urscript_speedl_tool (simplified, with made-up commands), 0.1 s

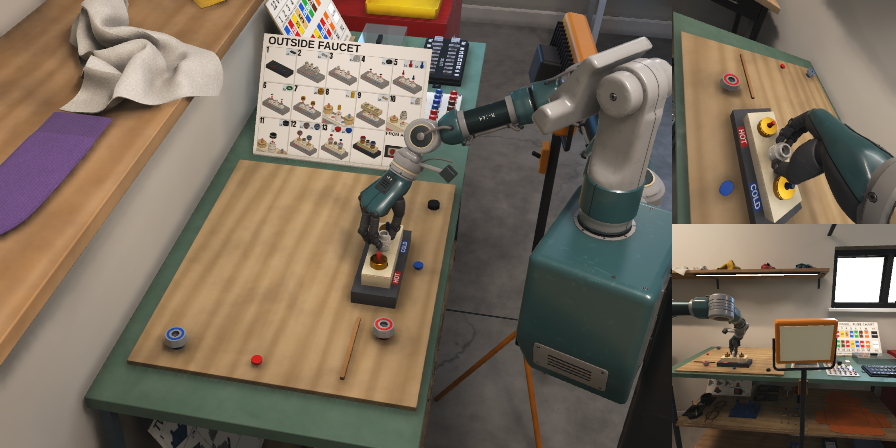R 94 1051 1339, 1 100 0, -83 1 -56, 21, tips 15 27 124, 24 64 125, 6 63 125, -10 44 55, -22 42 51. Base. Camera 1152, 0 60 80, 100 0 0

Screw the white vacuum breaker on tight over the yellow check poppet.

speedl(in_tool([0.000, 0.004, 0.002, -0.01, -0.01, -0.17]), a=5)
rq_move(195)
set_thumb([-0.006, -0.032, 0.005])
set_index([0.000, 0.017, 0.006])
set_middle([0.000, 0.015, 0.005])
set_ring([0.000, 0.000, 0.000])
set_little([0.000, 0.000, 0.000])
set_base([0.000, 0.000, 0.00])
